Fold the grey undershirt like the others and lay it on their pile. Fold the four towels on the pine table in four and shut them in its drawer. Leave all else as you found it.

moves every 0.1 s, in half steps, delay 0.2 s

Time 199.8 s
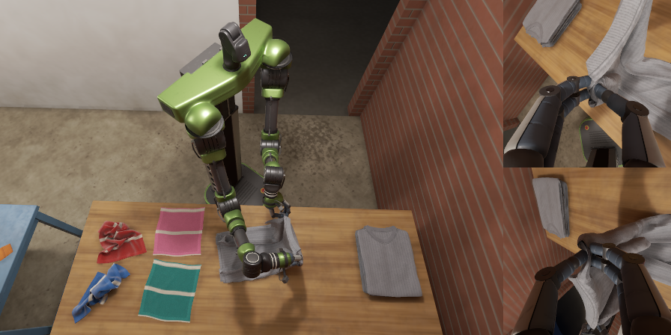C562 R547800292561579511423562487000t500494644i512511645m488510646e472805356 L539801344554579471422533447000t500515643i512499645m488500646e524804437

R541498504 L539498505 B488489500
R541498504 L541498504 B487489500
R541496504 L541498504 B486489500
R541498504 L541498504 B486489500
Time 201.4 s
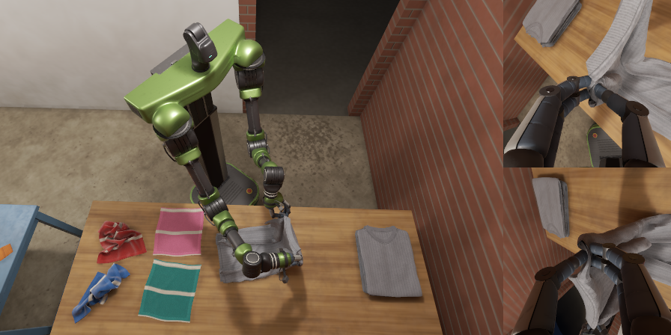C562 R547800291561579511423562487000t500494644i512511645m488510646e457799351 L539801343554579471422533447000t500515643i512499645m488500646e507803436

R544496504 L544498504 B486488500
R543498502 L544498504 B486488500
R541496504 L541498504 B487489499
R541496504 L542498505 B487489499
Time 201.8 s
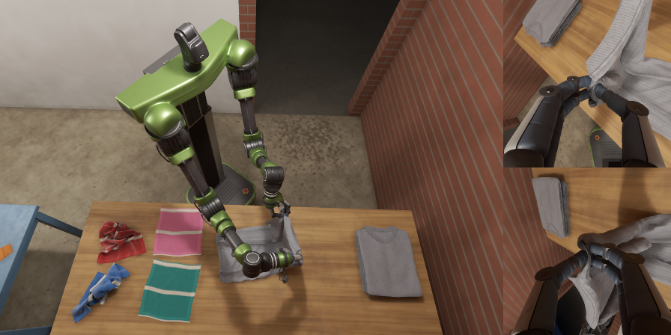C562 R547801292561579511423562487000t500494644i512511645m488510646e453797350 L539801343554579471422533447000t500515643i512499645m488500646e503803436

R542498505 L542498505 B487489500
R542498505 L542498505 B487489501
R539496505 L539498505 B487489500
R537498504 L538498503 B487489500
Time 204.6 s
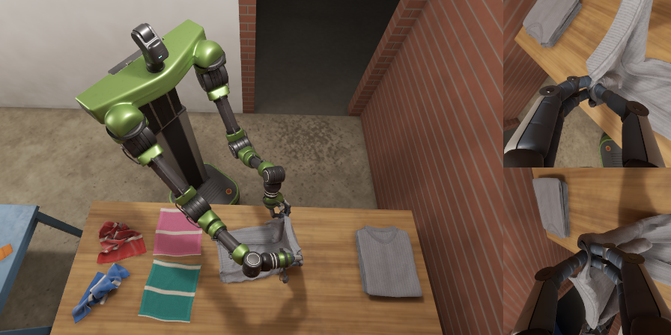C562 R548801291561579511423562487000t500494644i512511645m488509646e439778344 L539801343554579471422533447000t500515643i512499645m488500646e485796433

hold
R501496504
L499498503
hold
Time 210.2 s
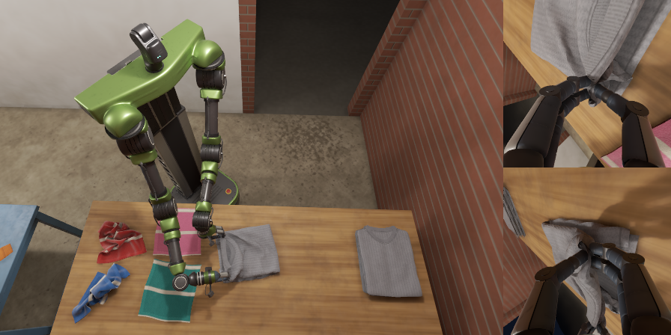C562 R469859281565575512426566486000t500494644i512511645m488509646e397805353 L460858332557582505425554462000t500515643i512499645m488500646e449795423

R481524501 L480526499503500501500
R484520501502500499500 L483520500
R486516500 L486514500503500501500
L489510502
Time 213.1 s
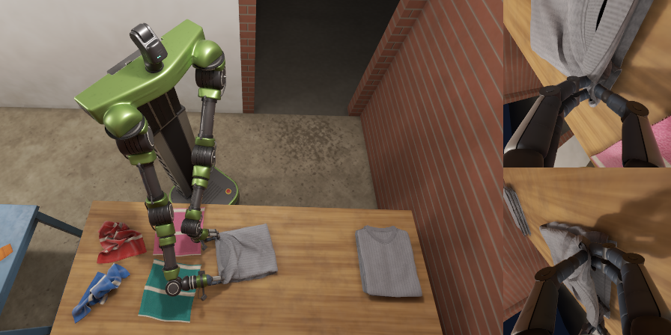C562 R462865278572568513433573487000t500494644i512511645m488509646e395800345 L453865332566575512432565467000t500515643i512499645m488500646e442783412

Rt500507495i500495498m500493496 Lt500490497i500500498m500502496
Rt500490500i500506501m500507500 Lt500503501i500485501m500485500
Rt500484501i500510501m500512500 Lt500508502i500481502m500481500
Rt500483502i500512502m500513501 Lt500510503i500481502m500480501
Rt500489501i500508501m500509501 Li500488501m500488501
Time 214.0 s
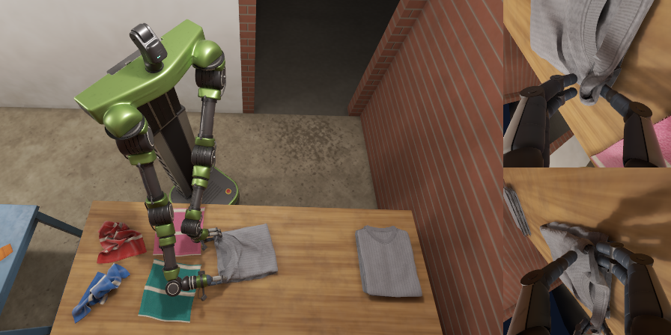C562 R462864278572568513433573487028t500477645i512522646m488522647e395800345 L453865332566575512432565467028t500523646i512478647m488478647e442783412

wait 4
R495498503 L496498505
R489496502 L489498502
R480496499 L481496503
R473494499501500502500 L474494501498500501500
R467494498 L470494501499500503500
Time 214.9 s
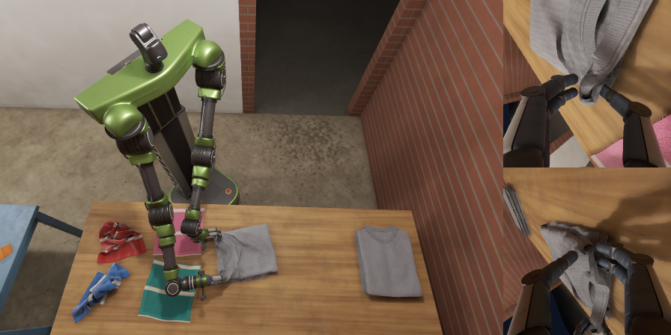C562 R461865278572568513433573487027t500478645i512521646m488521646e395800345 L452865332565575512432565467026t500522646i512479647m488479647e441782411

R464492497501500504500 L466492499498500504500
R463484499499500506500 L464490500497500507500
R462474497500500510500 L465486502494500509500
R463464499497500514500 L467478505492500513500
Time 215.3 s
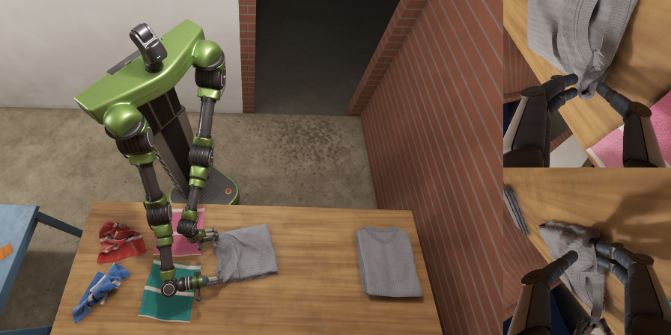C562 R456864277571569513432572488027t500478645i512521646m488521646e393801345 L447865331565575512431564466026t500522646i512479647m488479647e439780410

R470452499497500514500 L470468506490500514500
R478450500496500515500 L475462505490500514500
R488448501492502513500 L481458503490500514500
R497452502490502510500 L488458503489502512500
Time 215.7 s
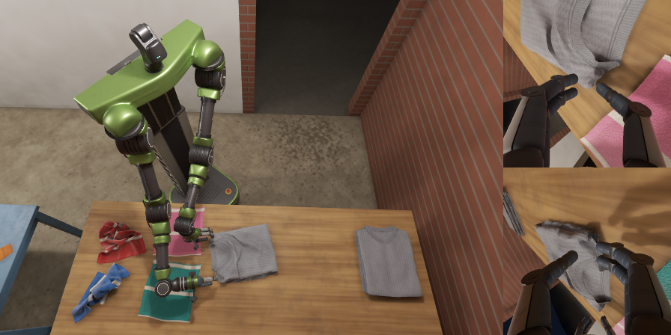C562 R450859276566574512427568487027t500478645i512521646m488521646e390804350 L441862331560580508427558464026t500522646i512479647m488479647e439786415

R502454503487502509500 L496458505488502511500
R506454506487502509500 L501460509487502509500
R507454507487502509500 L504460509487502509500
R511454509486502507500 L507460510487502509500
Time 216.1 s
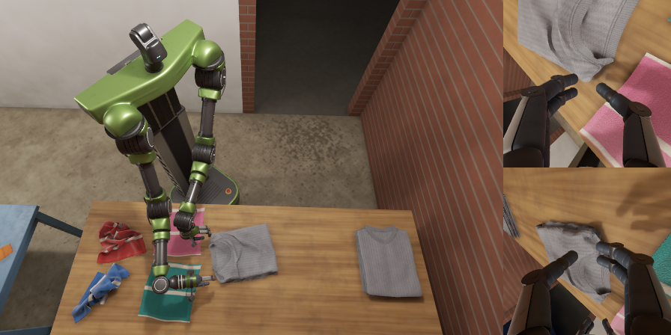C562 R449851276561579507423562484027t500478645i512521646m488521646e390806354 L438855331553585503423550461026t500522646i512479647m488479647e440792421

R513454508486500507500 L510460510487502509500
R517456508486500507500 L512462514487502509500
R519456507487502509500 L515462514486502507500
R523456509487502509500 L517460515486502507500
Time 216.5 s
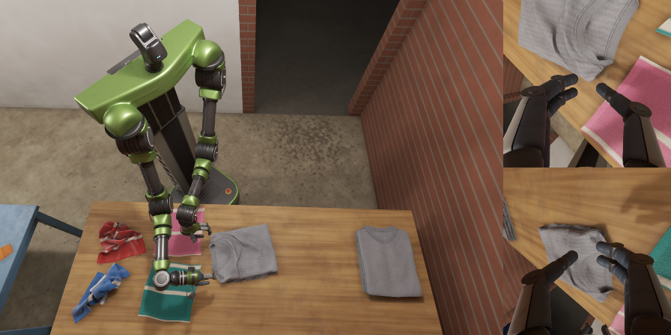C562 R450844277557582500420556480027t500478645i512521646m488521646e391809359 L439848332548587495419542458026t500522646i512479647m488479647e443797427

R527454511486502507500 L521458517486502507500
R532454512486502507500 L523458520487502509500
R538454513486502507500 L528458520487504509500
R542456512487502509500 L533458521487504509500
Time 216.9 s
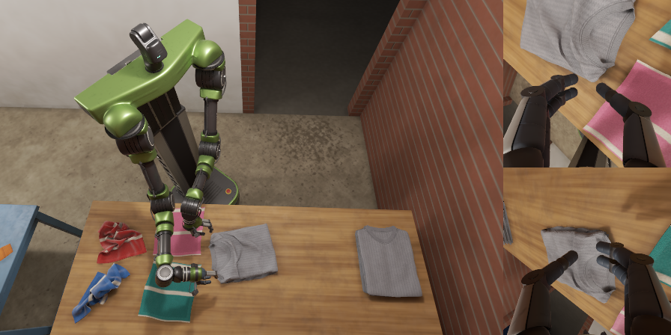C562 R454837277553585493417550477027t500478645i512521646m488521646e392810361 L442842334544589487417535456026t500522646i512479647m488479647e446802433

R548456514487502509500 L537458523487502509500
R551456514486502507500 L540458524487502509500
R553458515487502506500 L540460524487502506500
R551462514487502506500 L541462521487502506500
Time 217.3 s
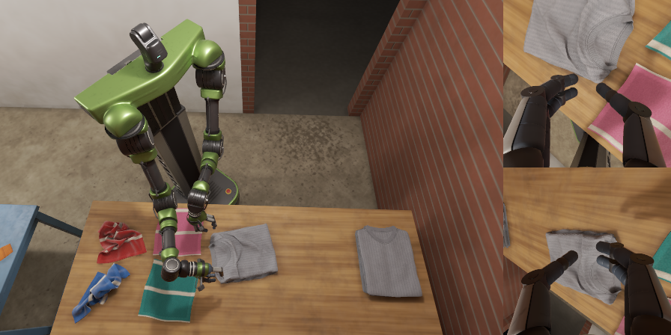C562 R461830279548586486414544474027t500478645i512521646m488521646e395810363 L447835337539590479414526456026t500522646i512479647m488479647e449806439

R548466514490500507500 L538466520490502507500
R542472512492500506500 L534472518492500506500
R537478511493500504500 L530478516493500504500
R527484508 L522484511
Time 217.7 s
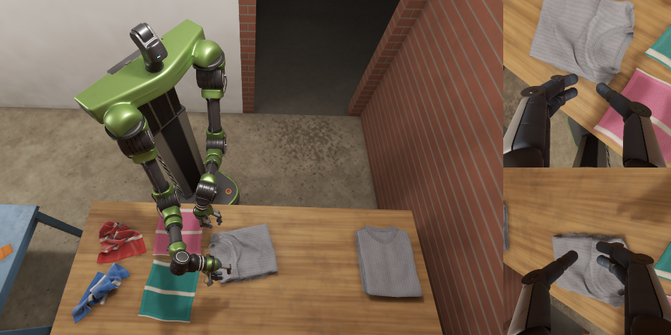C562 R469823281544587479412538472027t500478645i512521646m488521646e398810363 L454828340534590472413519455026t500522646i512479647m488479647e453808443

hold
R505494504
hold
hold
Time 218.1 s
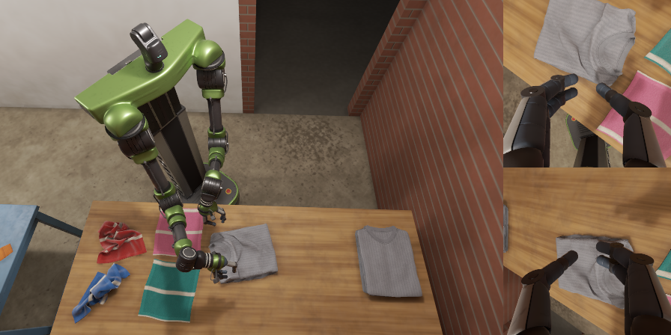C562 R475820282543587476411535471027t500478645i512521646m488521646e401809363 L458826342532589469412516454026t500522646i512479647m488479647e454809445

hold
R495514503502498506500t500495500i500505500m500505500 L499512498505506504500t500504500i500497500m500496500
R489532502503496512500t500487500i500513500m500513500 L496528493510510508500t500512500i500488500m500488500
R484556501508494519500t500487500i500513500m500513500 L494548485515514512500t500515499i500485500m500485500
R480572499511492527500 L491562480520518515500i500488500
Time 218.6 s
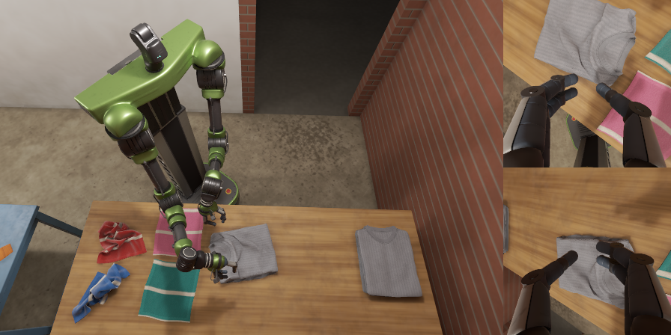C562 R474821282542588477411535471028t500477645i512522646m488522646e401809363 L458826342532590470412516455027t500523646i512478647m488478647e454809445

R476582500513490530500 L492570477522520519500
R474584501514488532500 L489574476523522520500t500502500
R475586502513488530500 L489574476522522519500
R475584502513488530500 L489574476524522518500
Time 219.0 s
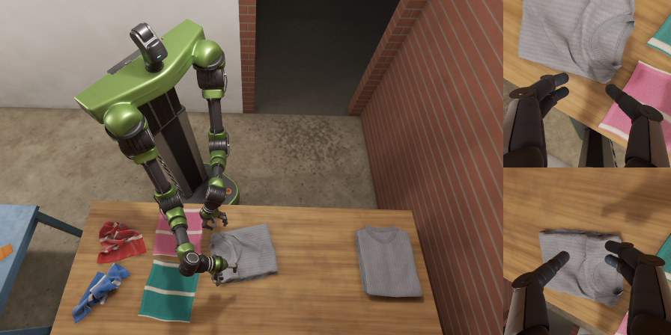C562 R471832281531594483408525469053t500465645i512534646m488534646e402808361 L457836338522595477407513465055t500537645i512465647m488465647e456806440

R475586502514488532500 L489574476524522518500
R476582500513490530500 L489572476524522518500
R478572500511490527500 L491562480521518517500
R483556500507492522500 L493548486516514513500
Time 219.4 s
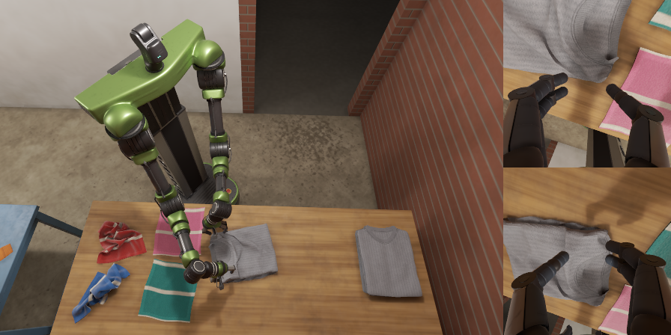C562 R466847281515599493408511464054t500464645i512535646m488535646e405805356 L454849334510599489402507479056t500537645i512464647m488464647e459800430

R489534502505496514500 L496528493508508509500
hold
L499502503
hold
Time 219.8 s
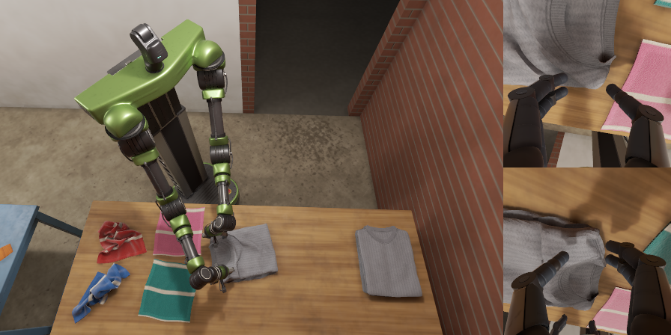C562 R463859281501600499409501459054t500464645i512535646m488535646e407802352 L453859331501600500401501489056t500537645i512464647m488464647e461791418

L499498503500500500500
L499498503
hold
hold
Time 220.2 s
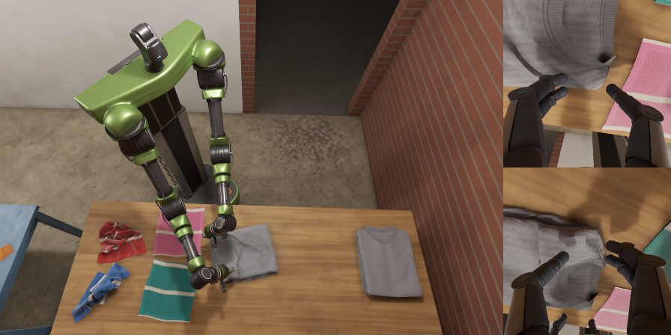C562 R463859281500600499409500459054t500464645i512535646m488535646e408802352 L453859331500600500401500489056t500537645i512464647m488464647e461790418

hold
R498504504 L499504503
R497516502501500497500 L497518502501500497500
R497530502501498494500 L497530502501500494500
R497536502503498493500 L495536503502500492500
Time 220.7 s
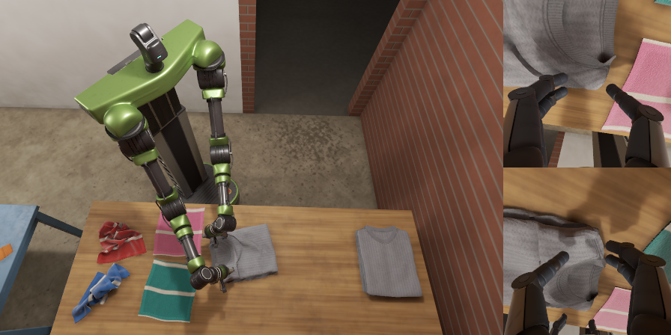C562 R463859281500600499409500459054t500464645i512535646m488535646e408802352 L453859331500600500401500489056t500537645i512464647m488464647e461790418

R495538503503498493500 L497538502500500493500
R495536503502500492500 L495538503500500493500
R497534502500500493500 L495538503500500493500
R497530502500500493500 L495538503500500493500
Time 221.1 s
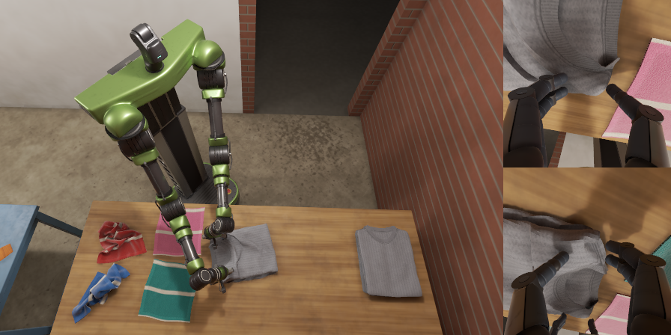C562 R462865281503600501409503459054t500464645i512535646m488535646e407802352 L452865330504600501401504489056t500537645i512464647m488464647e460788416

R497526502501500494500 L498538504500500493500
R494520502503500493500 L497538502501500494500
R494510502501500494500 L498532504501500494500
R497500502 L497518507
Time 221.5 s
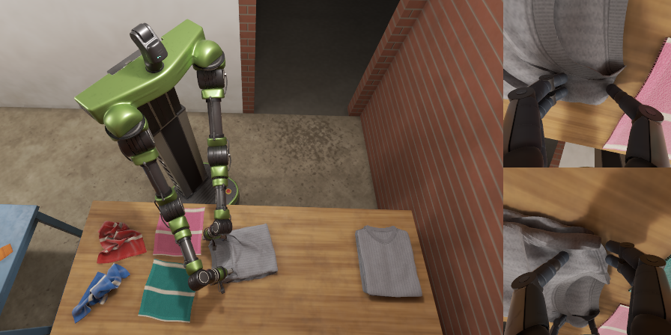C562 R462871281508600501409507459054t500464645i512535646m488535646e406802351 L452872330508600501401508489057t500537645i512464647m488464647e459785413

R498500501 L500510510
R502504499 L500506510
L500504510t500502501i500502501m500502500
R501502502 L500502510
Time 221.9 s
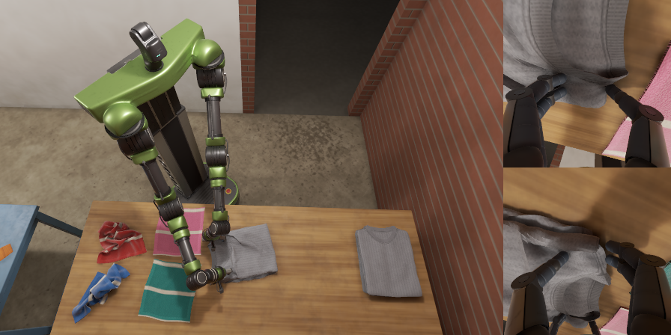C562 R461872282510599502409510459054t500464645i512535646m488535646e405802351 L451873330511599501401511489057t500536645i512462646m488462646e458780409

R499500503 Li500502501m500503500
R499502503 Li500502501
Lt500501500m500502501
R499502503500500500500 Li500502501m500502501
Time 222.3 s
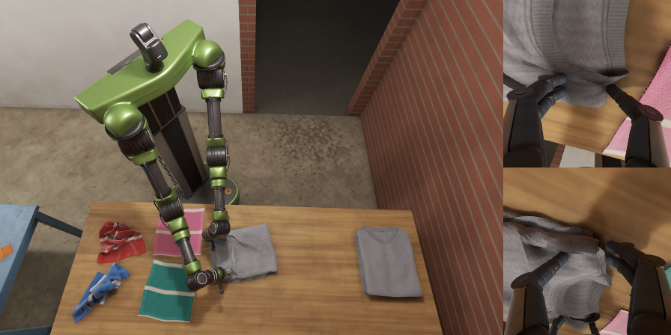C562 R461873281510599502410510459054t500464645i512535646m488535646e405802351 L451873330511599501401511489058t500537646i512463646m488463646e458783411

hold
Lm500503500
Rt500501501 Li500502500
Lt500499500
R501502502
R501504502 Li500502500
hold
R499504503
R499504503
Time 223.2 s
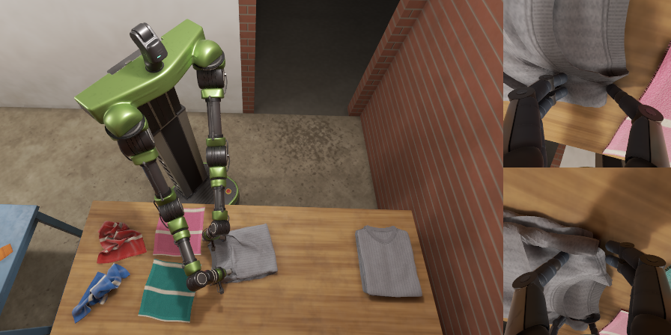C562 R462873281511599502410511459054t500464646i512535646m488535646e405802350 L451873330511599501401511489057t500538646i512463647m488464647e458783411

hold
hold
Rt500500499
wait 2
Rt500505500i500495500m500495500 Lt500495500i500506500m500506500
R502504503 L500504507i500505500m500505500
R503504505 L503504508t500495500m500505500
R503502505t500505500i500495500m500495500 L503504508t500495500i500505500m500505500
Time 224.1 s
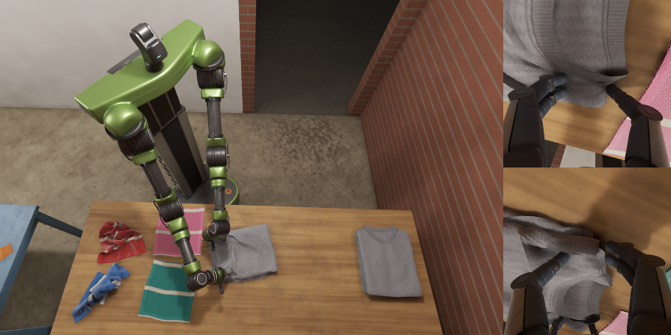C562 R462873281511599502410511458051t500465645i512533646m488533646e405802350 L451873330511599501401511489054t500536646i512464647m488464647e458783411

R503504505i500496500m500495500 L503504508t500494500i500505500m500505500
Rt500504500i500495500m500495500 L503504508t500494500i500505500m500505500
R503504505t500504500i500496500m500495500 L506504508t500494500i500505500m500506500
Rt500504500i500496500m500495500 Lt500494500i500505500
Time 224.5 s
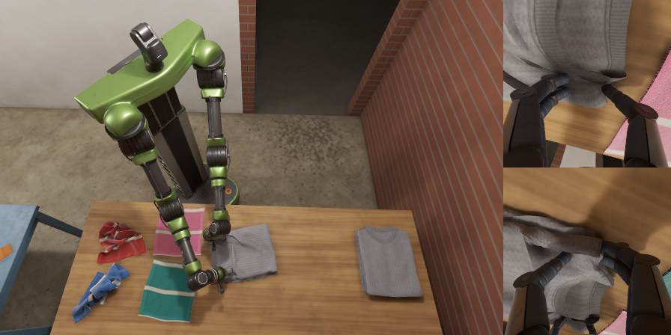C562 R462873282511599502410511458043t500468645i512528646m488528646e406802350 L452873330511599501401511489046t500529646i512467647m488467647e458783411

R503504505i500496500m500495500 L506504508t500494500i500505500m500506500
R503504505t500504500i500496500m500495500 Lt500494500i500505500m500506500
R503504505i500496500m500495500 L504504507t500494500i500505500
R503504505t500504500i500496500m500495500 L504504507t500494499i500505500m500506499
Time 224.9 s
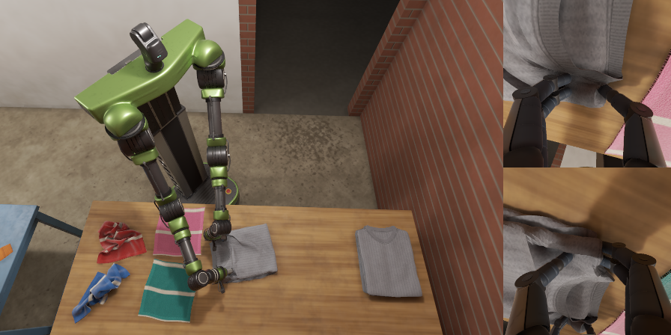C562 R463873282511599502410511459036t500470645i512523646m488522647e406802351 L453873330511599501401511490036t500523646i512470647m488470647e459783411

R503504505i500496500m500495500 L504504507t500493499i500505500m500506499
Rt500504501i500496500m500495500 L506504508t500493499i500505500
R503504505i500495500m500495500 Li500505500m500505500
R503506505t500504501m500495500 L506504508t500494500i500500501m500505500
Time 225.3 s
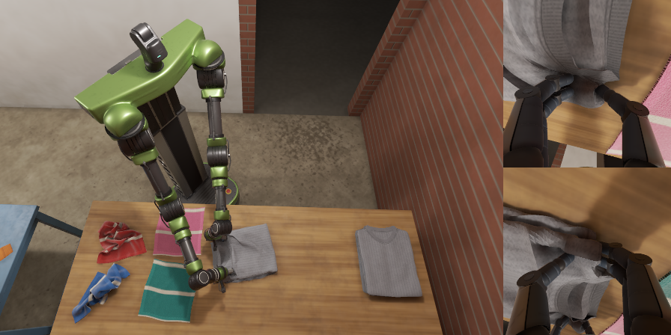C562 R464873282511599502410511459028t500473645i512519646m488517647e406802351 L454873330511599501401511490029t500518646i512472647m488473647e459783411

R505506504t500505500i500495500m500494500 Lt500494500i500499500m500505500
Rt500505500i500495500m500494500 L506504508t500494500m500506500
R502504503t500501500i500495500m500494500 Lt500493499
Ri500495500m500493499 Lt500492499m500506500
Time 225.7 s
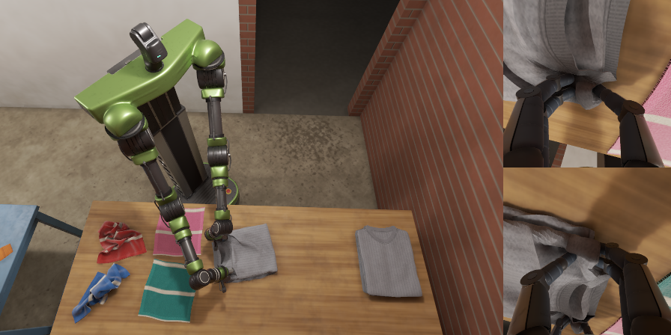C562 R465873283511599502410511458021t500476646i512515647m488513647e407802351 L454873330511599501401511490023t500514647i512473647m488475647e460783412

Ri500494500m500493499 Lt500492499m500506500
Ri500494500m500493499 Lt500498499m500507499
Ri500494499m500493499 L500506507t500492496i500505499m500507498
Ri500493499m500493499 Lt500482491i500513497m500515495
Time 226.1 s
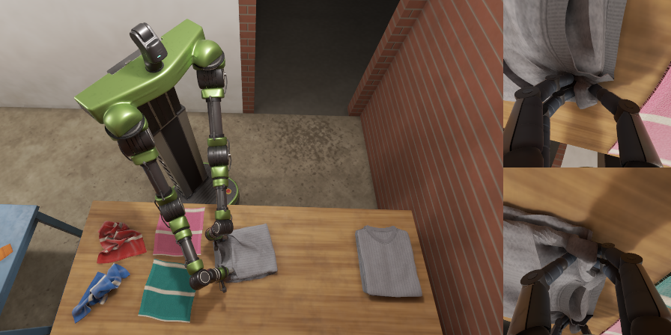C562 R465873283511599502410511458016t500476645i512510647m488508647e407802351 L455873330511599501401511490017t500509647i512472646m488477648e460783412

Ri500493499 Lt500473484i500521494m500522491
L500504507t500475484i500521494m500523491
Ri500498499m500496498 Lt500480487
Rt500512497i500492496m500489495
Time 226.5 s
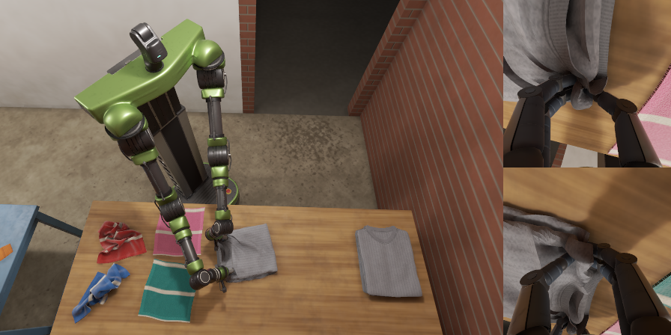C562 R465873283511599502410511458013t500475646i512505647m488505648e407802351 L455873330511599501401511490005t500501643i512478645m488480646e460783412

Rt500522491i500484491m500481490
Rt500529487i500480488m500477487
hold
Rt500524489i500482490
Ri500484491
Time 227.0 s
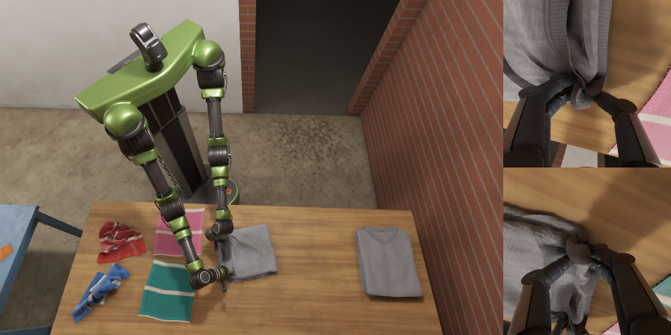C562 R465873283511599502410511458003t500480644i512500645m488501646e407802351 L455873330511599501401511490004t500500642i512478645m488480646e460783412

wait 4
R502498503 L502496506
R504488502500502500500 L504488507500500500500
R507476503 L507476507499500498500
R509464503501502497500 L510466508498500497500
R512456504499502496500 L510456508498502497500
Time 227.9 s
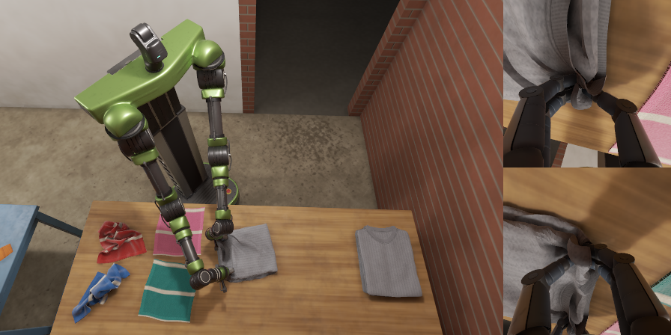C562 R465872283511599502409511459003t500480643i512500644m488500646e407802351 L455872331511599502401511490003t500500642i512479645m488481646e460784412

R513454505 L511454509498502497500
R512454504501502497500 L512454507498502497500
R512456504501502497500 L512456507497502495500
R511456502502502496500 L512454504
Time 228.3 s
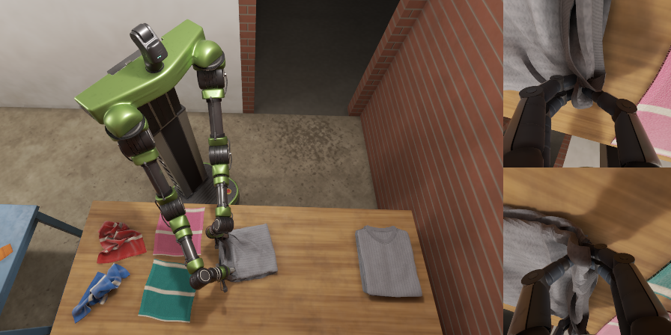C562 R467865283513599502409512460003t500480644i512500644m488500646e407803352 L457865331513599500401513490003t500500642i512479645m488481646e460790417

R512456504501502494500 L512456504497502495500
R511454505 L512456504
R511454505501502497500 L511456505498502497500
R509460503501502497500 L509460506498500497500
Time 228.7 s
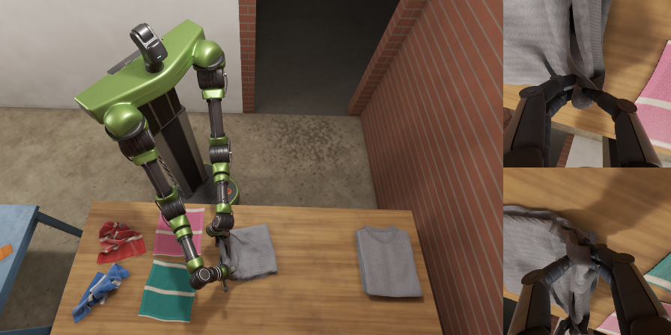C562 R469858283515599503409515461003t500480644i512500644m488500646e407802352 L460858331516599498402515491003t500500642i512478645m488482646e460792420

R508470502501502497500 L508470504
R504480502 L505482504
hold
hold
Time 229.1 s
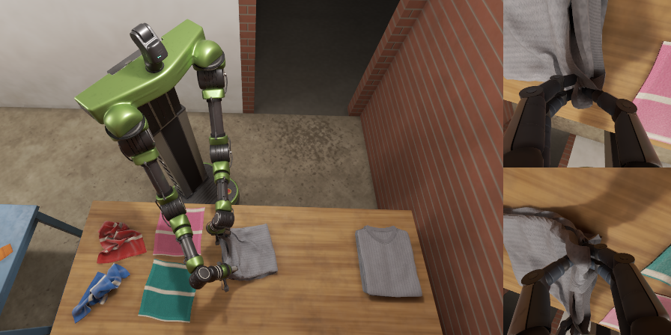C562 R471852283516599503409516462003t500480644i512500644m488500646e407802353 L461852332517598497402517491003t500500642i512478645m488482646e460793421

R499498503
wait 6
R499490503e501490497 L501490504e501490497
R499476503e501476497 L501476504e501476497
R499458503e501460497 L499458503e501460497
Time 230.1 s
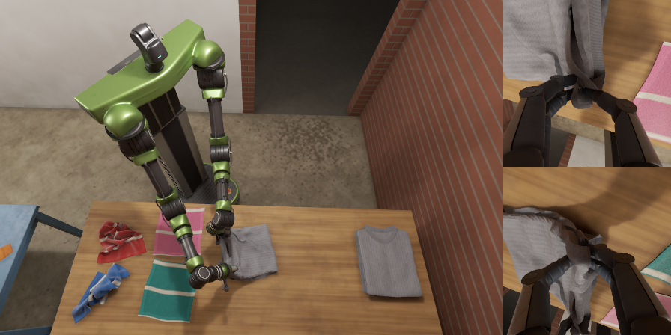C562 R471851283517599503409516462003t500480644i512500644m488500646e407802352 L461851332517598497402517491003t500500642i512478645m488482646e460793421

R499442503e502450496 L498444504e501450497
R499434503e502446496 L498434504e499446496
R499436503e502446496 L498436504e501446497
R499442503e502446496 L499442503e501446497
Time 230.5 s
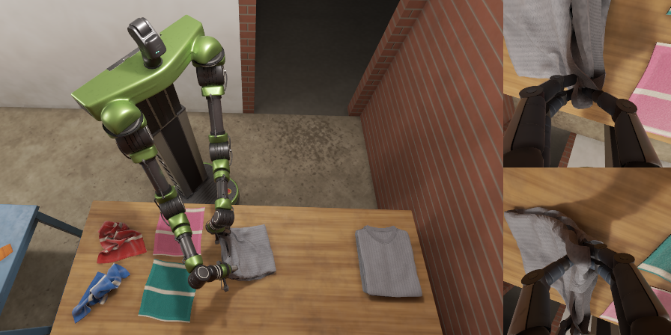C562 R471844283517599503409516462003t500480644i512500644m488500646e407797352 L461844332517598497402517491003t500500642i512478645m488482646e460789421

R499448503e501446497 L499448503e501446497
R499448503e501446497 L501450502e501444497
R499446503e501446497 L499448503e501444497
R499446503e501446497 L501446504e501444497
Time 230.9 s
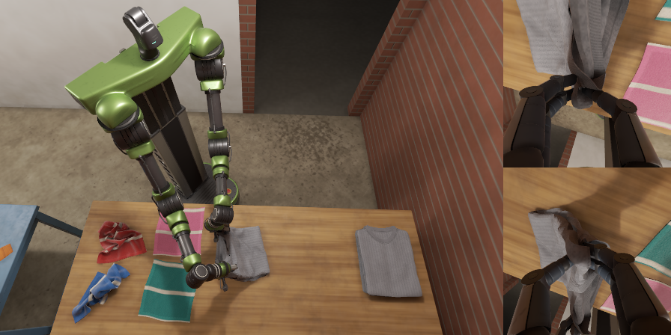C562 R471835283517599503409516462003t500480644i512500644m488500646e407789352 L461834332517598497402517491003t500500642i512478645m488482646e460780422

R499446503e502446496 L501446504e501444497
R499448503e502446496 L501448504e501444497
R499456503e501446497 L499456503e499444496
R499470503e501456497 L499470503e499454496
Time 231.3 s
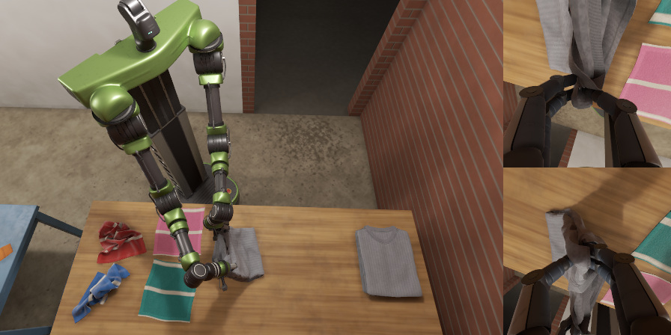C562 R471826283517599503409516462003t500480644i512500644m488500646e407780352 L461826332517598497402517491003t500500642i512478645m488482646e460771422

hold
hold
hold
hold
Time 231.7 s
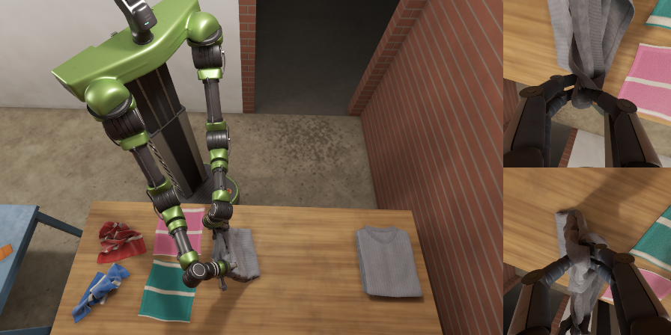C562 R471821283517599503409516462003t500480644i512500644m488500646e407772352 L461821332517598497402517491003t500500642i512478645m488482646e460764421

hold
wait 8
R509490506 L509490506498500497500
R518484509499502498500 L518484509498500494500
R533474514498502497500 L532476515496500491500
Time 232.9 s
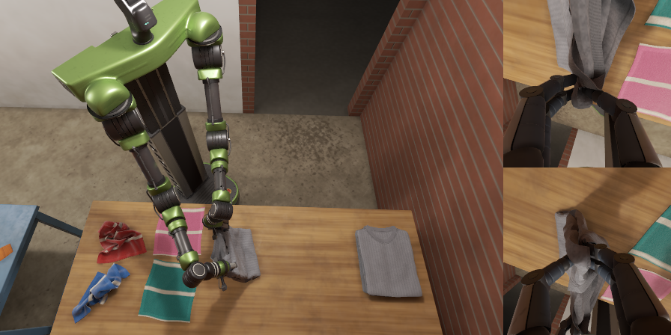C562 R471821283517599503409516462003t500480644i512500644m488500646e407772352 L461821332517598497402517491003t500500642i512478645m488482646e460764422

R543468517498502494500 L543468517497500488500
R552460520497500492500 L552460520494500485500
R559454523497500492500 L559454523495500482500
R565450524497500492500 L563452522492500481500
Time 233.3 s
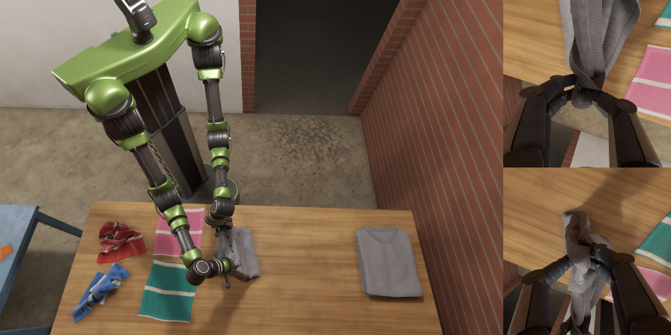C562 R477818285518598502409518463003t500480644i512500644m488500646e409772353 L467817333523597495403522491003t500500642i512478645m488482646e461765424

R566448523497502492500 L565450521494500480500
R566446523497502492500 L565450524494500480500
R563446522497502492500 L563448522494500480500
R563446522497500492500 L563448522494500480500
